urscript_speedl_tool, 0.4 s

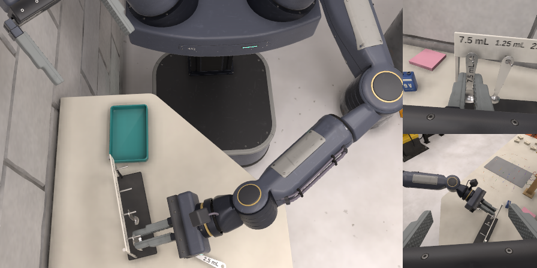R -146 487 307, 54 58 -61, -70 -10 -71, 110. L -111 806 98, -93 30 -22, -24 0 97, 10. Camera 901, 0 93 36, 100 0 0

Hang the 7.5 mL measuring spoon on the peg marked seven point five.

speedl(in_tool([0.000, 0.000, 0.000, 0.00, 0.00, 0.00]), a=5) # right
rq_move(0) # right
speedl(in_tool([-0.001, 0.001, 0.000, 0.00, 0.00, 0.00]), a=5) # left
rq_move(195) # left
